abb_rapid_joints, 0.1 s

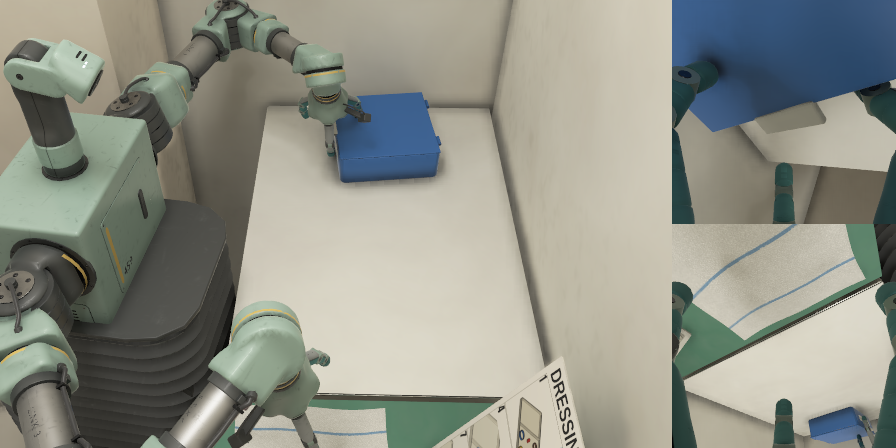R joints 95 58 -73 117 -111 117 77, 417 -241 160, 2 24 -97, -59 79 18, 142, tips 0 -82 147, 71 41 146, -71 41 147. L joints 105 83 -103 123 -161 139 -97, 343 527 75, -3 44 -90, 16 -88 -44, 114, tips 0 65 147, 60 -28 148, -55 -32 147. Torso joints 246. Base. Camera 567 -754 1049, -12 70 -70, 99 16 0
T_ROB_R: MoveAbsJ [95.3,58.4,-73.1,116.5,-110.8,116.6,76.8], vmax, fine, tool0;
T_ROB_R: g_MoveTo 142.1;
T_ROB_R: Set_thumb [0.0,-82.0,146.8];
T_ROB_R: Set_index [70.9,41.1,146.5];
T_ROB_R: Set_middle [-71.0,41.0,146.5];
T_ROB_L: MoveAbsJ [105.0,82.7,-102.9,122.5,-160.5,139.0,-97.2], vmax, fine, tool0;
T_ROB_L: g_MoveTo 113.5;
T_ROB_L: Set_thumb [0.0,64.7,146.8];
T_ROB_L: Set_index [60.1,-27.5,147.7];
T_ROB_L: Set_middle [-54.9,-31.8,147.5];
Set_torso [245.6];
Set_base [0.0,0.0,0.0];

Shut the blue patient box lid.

T_ROB_R: MoveAbsJ [95.3,58.5,-73.0,116.8,-110.8,116.7,76.9], vmax, fine, tool0;
T_ROB_R: Set_thumb [0.0,-82.0,147.0];
T_ROB_R: Set_index [70.8,41.1,146.5];
T_ROB_R: Set_middle [-70.9,41.1,146.6];
T_ROB_L: MoveAbsJ [108.1,83.9,-102.2,123.1,-160.5,143.1,-101.4], vmax, fine, tool0;
T_ROB_L: g_MoveTo 142.1;
T_ROB_L: Set_thumb [0.0,81.7,146.8];
T_ROB_L: Set_index [78.1,-40.5,144.7];
T_ROB_L: Set_middle [-70.9,-40.8,146.5];
Set_base [0.0,-0.1,0.0];
